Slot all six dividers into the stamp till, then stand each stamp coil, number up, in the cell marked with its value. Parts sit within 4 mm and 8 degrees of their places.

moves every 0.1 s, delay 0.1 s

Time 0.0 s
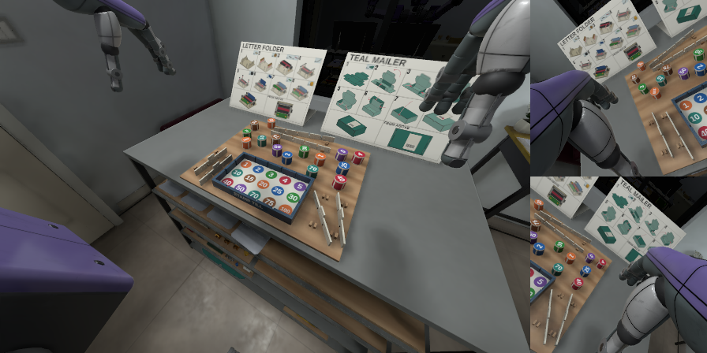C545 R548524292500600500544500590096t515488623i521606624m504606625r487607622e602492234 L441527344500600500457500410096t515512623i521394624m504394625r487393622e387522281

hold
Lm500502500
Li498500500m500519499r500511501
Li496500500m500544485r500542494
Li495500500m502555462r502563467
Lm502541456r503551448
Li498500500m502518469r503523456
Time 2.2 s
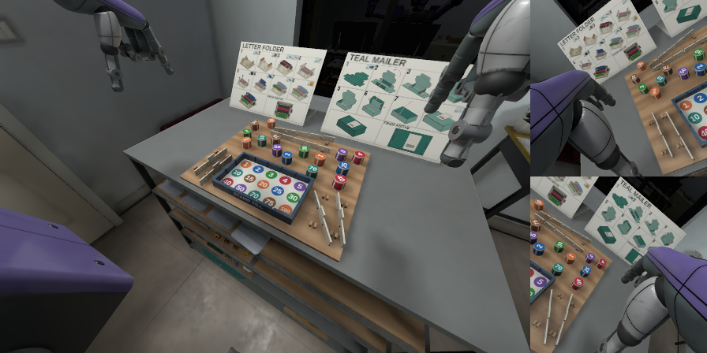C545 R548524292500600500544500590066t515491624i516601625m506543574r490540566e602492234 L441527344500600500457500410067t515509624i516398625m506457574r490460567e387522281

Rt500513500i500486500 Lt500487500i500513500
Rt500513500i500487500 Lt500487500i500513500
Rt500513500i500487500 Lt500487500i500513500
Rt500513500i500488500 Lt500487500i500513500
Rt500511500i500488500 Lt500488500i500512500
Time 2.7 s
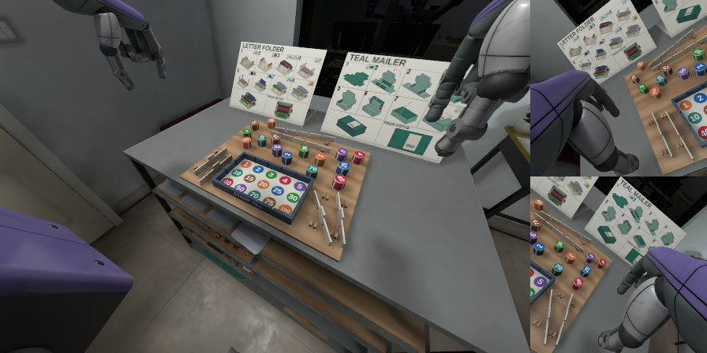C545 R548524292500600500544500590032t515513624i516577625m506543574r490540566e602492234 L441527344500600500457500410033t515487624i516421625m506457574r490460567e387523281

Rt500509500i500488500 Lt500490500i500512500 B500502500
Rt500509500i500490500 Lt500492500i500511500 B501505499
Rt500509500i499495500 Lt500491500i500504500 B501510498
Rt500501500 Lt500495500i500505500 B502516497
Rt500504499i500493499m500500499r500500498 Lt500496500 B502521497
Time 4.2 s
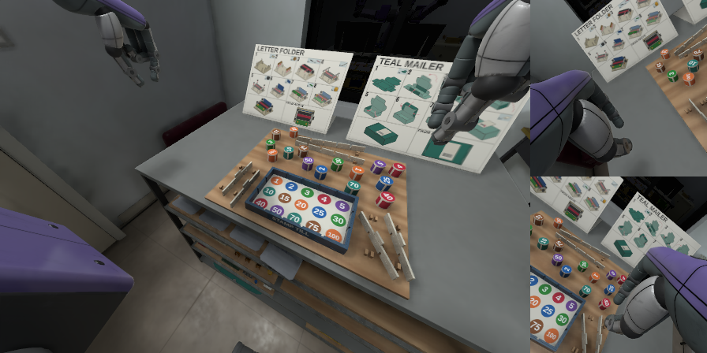C545 R548524292500600500544500590008t515530624i516563625m506543575r490540566e603492233 L441527344500600500457500410008t515470624i516437625m506457574r490460566e389522279

B503531495
B503529495
B503525496
B502522497
B502517498
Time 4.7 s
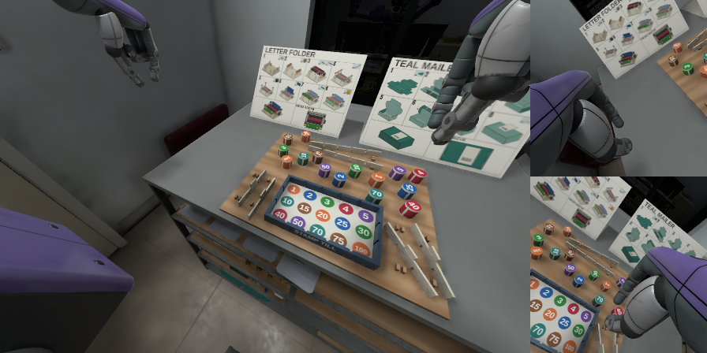C545 R548524292500600500544500590008t515530624i516563625m506543575r490540566e603492233 L441527344500600500457500410008t515470624i516437625m506457574r490460566e388523280

B501512498
B501507498
hold
hold
hold
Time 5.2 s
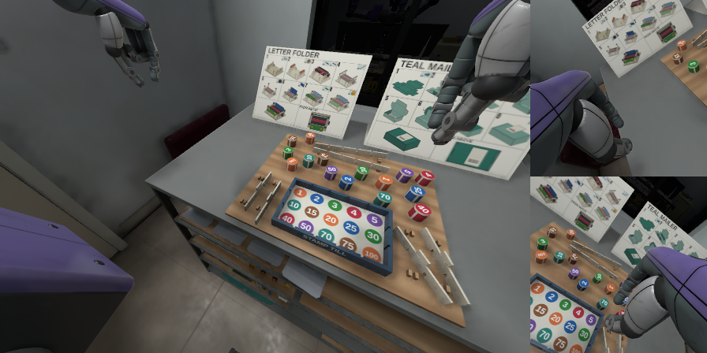C545 R548524292500600500544500590008t515530624i516563625m506543575r490540566e602492233 L441527344500600500457500410008t515470624i516437625m506457574r490460566e387523281

hold
hold
hold
L500501501
L500504502499499499500
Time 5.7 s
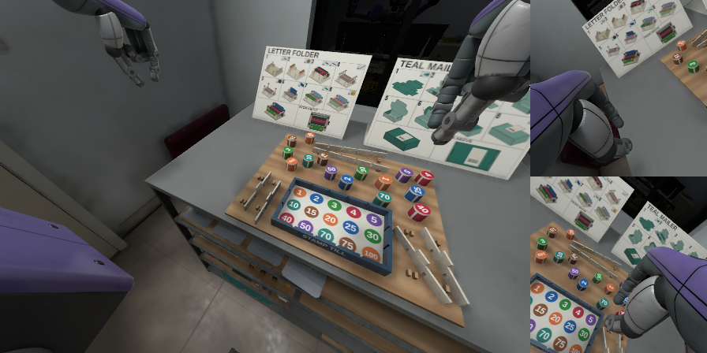C545 R548524292500600500544500590008t515530624i516563625m506543575r490540566e602492234 L441527344500600500457500410008t515470624i516437625m506457574r490460566e387523281

L499509503498497498500
L500513505498497497500
L502516507498497496500
Re500500500 L505519508497496496500e504518507
L510522509497496496500e507521512
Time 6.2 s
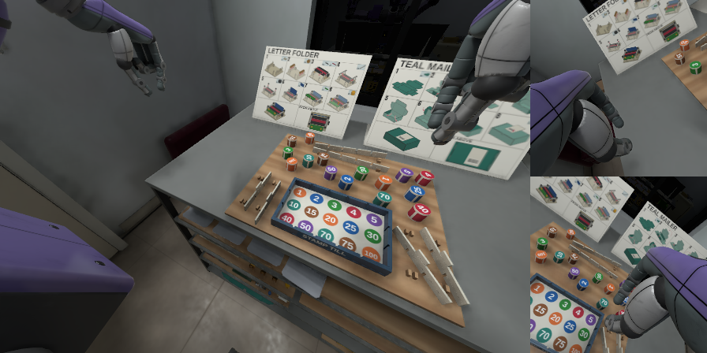C545 R548524292500600500544500590008t515530624i516563625m506543575r490540566e602492234 L442533347505600496462499408008t515470624i516437625m506457574r490460566e388527282

L517521510497497496500e510520515
L523522511497498496500e512519516
L530520511497499496500e516516520
L536518510498501498500e519513522
L541514508e523511524
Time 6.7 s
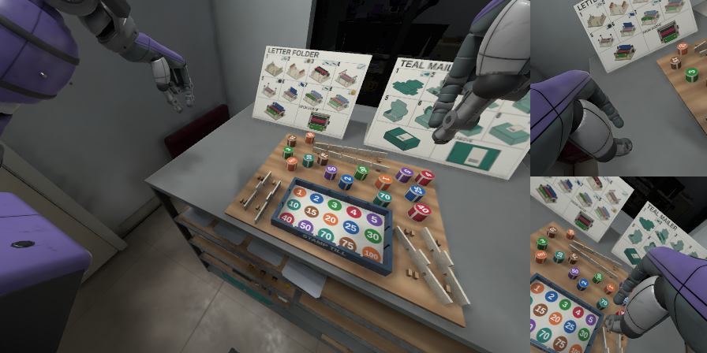C545 R548523292500600500544500590008t515530624i516563625m506543575r490540566e602492234 L454544352513599491465496406008t515470624i516437625m506457574r490460566e393537290

L545510507501502500500e523506523
L545507505502503501500e525500523
L544503503503504503500e525496522
L542499501504503504500e524492520
L539497499505503504500e524490518
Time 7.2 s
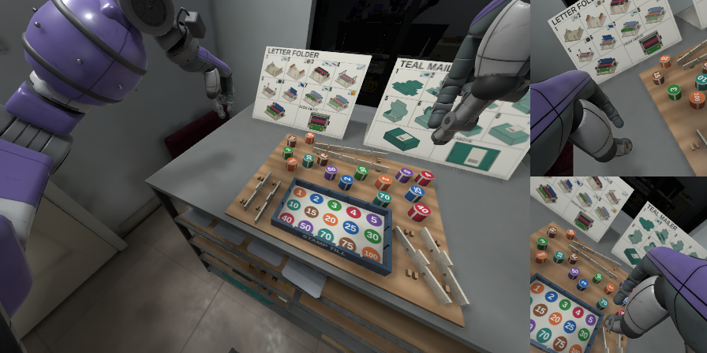C545 R548524292500600500544500590008t515530624i516563625m506543575r490540566e602492234 L480548356508599494460498408008t515470624i516437625m506457574r490460566e409539306

L533496499505503504500e520489514
L526496499504502503500e517489511
L520496499504502502500e513490508
L514497499504501502500e508493505
L508498499e505495503
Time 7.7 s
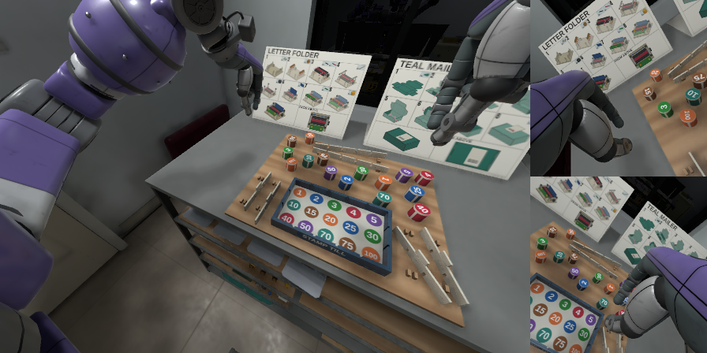C545 R548524292500600500544500590008t515530624i516563625m506543575r490540566e602492234 L493546356502600502457502410008t515470624i516437625m506457574r490460566e418534312

L503499499501500501500
hold
L500500500
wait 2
R499501500500500501500
R496503500499500504500
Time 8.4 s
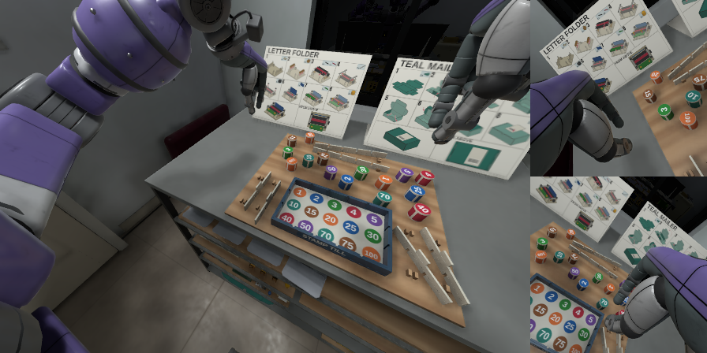C545 R548524292500600500544500590008t515530624i516563625m506543575r490540566e602492234 L494546356501600503457503410008t515470624i516437625m506457574r490460566e419533312

R491507500497501509500e502503501
R485510501495502514500e503504501
R479512501494503520500e504508502
R473513500492505526500e505512503
R469511499489507531500e506514503
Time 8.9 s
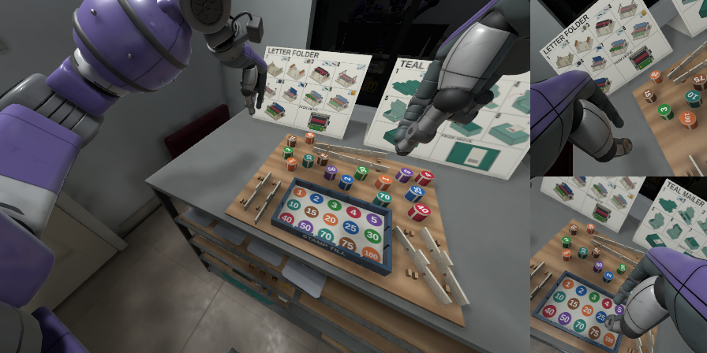C545 R539528292474596492544519588008t515530624i516563625m506543575r490540566e603495235 L494546356501600503457503410008t515470624i516437625m506457574r490460566e419533312

R465507499486510536500e507516503
R463500501484514540500e507516502
R463492505480518545500e508520502
R466483510476522549500e508522502
R474475518472525551500e509525501
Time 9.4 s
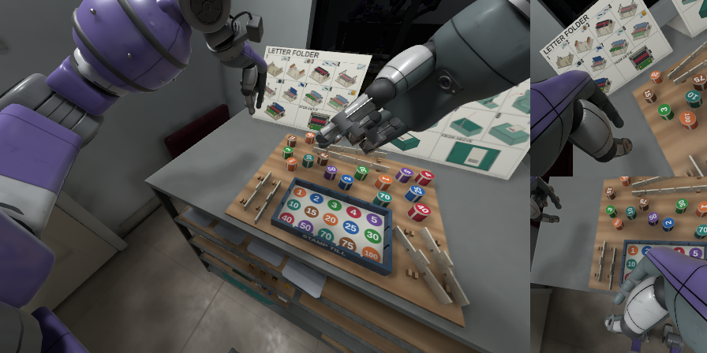C545 R517526292414548484529573562008t515530624i516563625m506543575r490540566e606503236 L494546356501600503457503410008t515470624i516437625m506457574r490460566e419533312

R486469529467528553500e508525501
R501467541461532555500e508525499
R518470552458533555500e507526499
R535477562455535557500e505526499
R550489568453536557500e504522500
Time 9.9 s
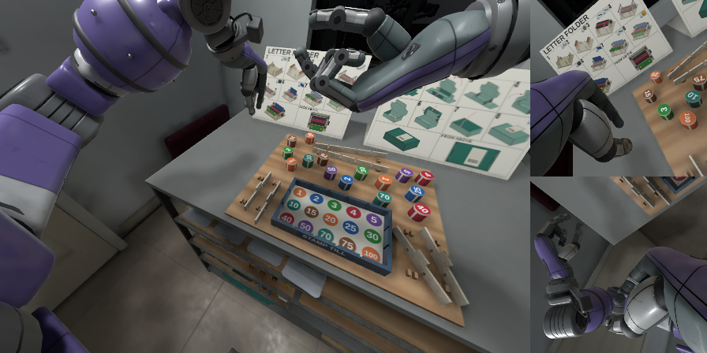C545 R516507315418459539456590500008t515530624i516563625m506543575r490540566e610516237 L494546356501600503457503410008t515470624i516437625m506457574r490460566e418533312

R562503569452535557500e503518500
R570517566452535557500
R574533559453535557500
R575546548455536557500
R569555534459536554500
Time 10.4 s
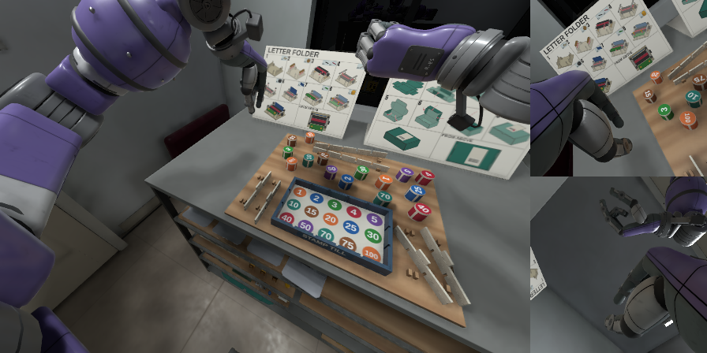C545 R554516353508489599400500508008t515530624i516563625m506543575r490540566e610524238 L494545355501600503457503410008t515470624i516437625m506457574r490460566e419533312

R560557522463536551500e496503507 L500500500
R549553511467535548500e494497510
R539546502471535544500e493494511
R531541495474535540500e493495511
R522533491478534535500e492492511
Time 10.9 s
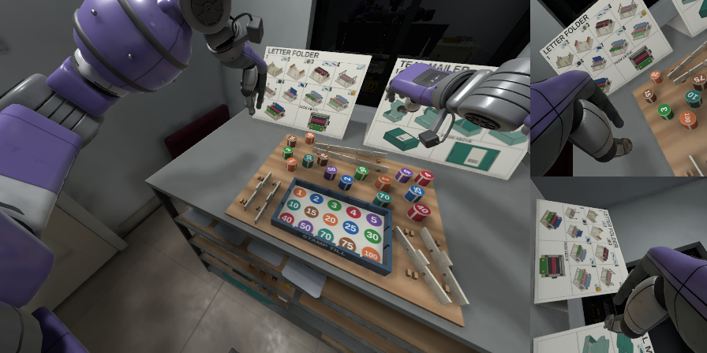C545 R583548359536571561456455578008t515530624i516563625m506543575r490540566e608526242 L494546356501600503457503410008t515470624i516437625m506457574r490460566e419533312

R516528487481532531500e492490511
R510521485483529526500e493490508
R506519485485526521500e493492508
R504514486488523516500e494492507
R503510487490519513500e495495506
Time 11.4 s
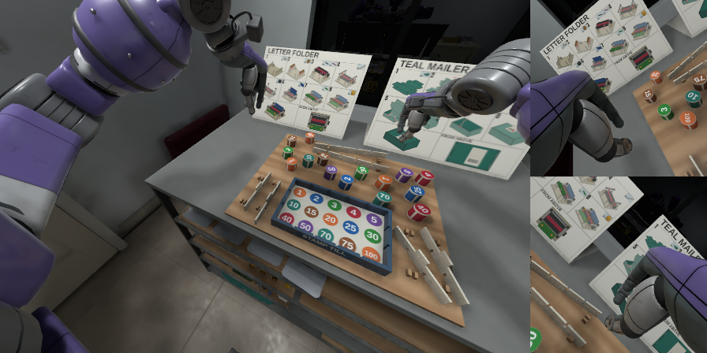C545 R589562350513598517524480595008t515530624i516563625m506543575r490540566e604522247 L494546356501600503457503410008t515470624i516437625m506457574r490460566e419533312

R501507489492514510500e497497504
R500505492494510507500e498497503
R500503496497505503500
hold
R500500500
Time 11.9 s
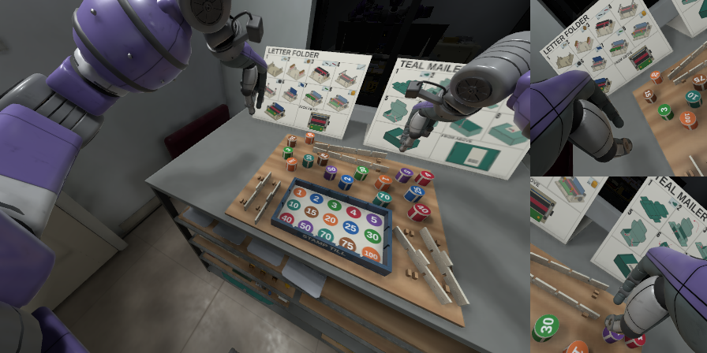C545 R590565345502600505544494589008t515530624i516563625m506543575r490540566e603520249 L494546356501600503457503410008t515470624i516437625m506457574r490460566e419533312

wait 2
R501504503499500500500 L505500502
R503509506 L511500504
R506516511 L521500507500501499500
R509522514 L529500510
R509526516 L537501512
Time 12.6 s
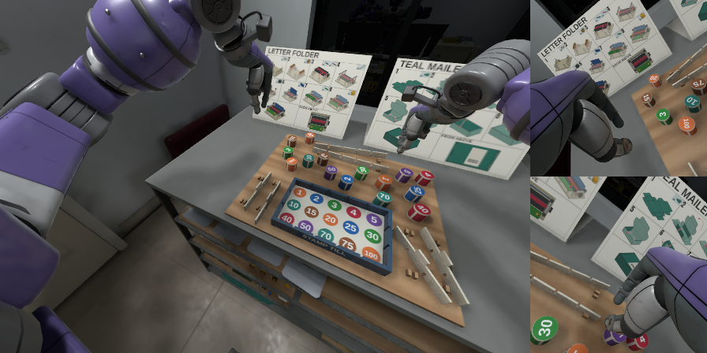C545 R591570349502600504544495590008t515530624i516563625m506543575r490540566e600524253 L500546358502600502456503410008t515470624i516437625m506457574r490460566e426533316

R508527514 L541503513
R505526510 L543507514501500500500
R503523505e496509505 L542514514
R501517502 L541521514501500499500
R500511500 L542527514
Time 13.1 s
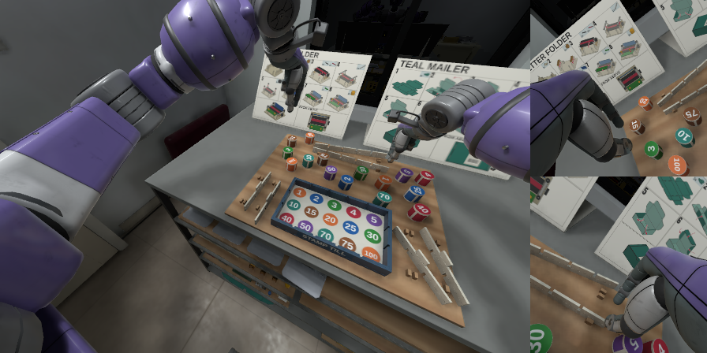C545 R594583354502600504544496590008t515530624i516563625m506543575r490540566e597529256 L520549365501600502456503410008t515470624i516437625m506457574r490460566e443533320

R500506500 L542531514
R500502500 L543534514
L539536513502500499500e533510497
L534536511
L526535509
